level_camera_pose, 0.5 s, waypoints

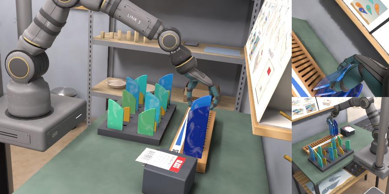R 189 321 874, 2 100 0, 99 -2 -14, 42, tips 13 12 105, 17 59 104, 4 74 106. Base. Camera 498, 3 34 94, 100 -8 0
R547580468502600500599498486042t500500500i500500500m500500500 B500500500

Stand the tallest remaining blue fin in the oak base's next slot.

R547583468502600500599498487027t500515498i500501500m500486497
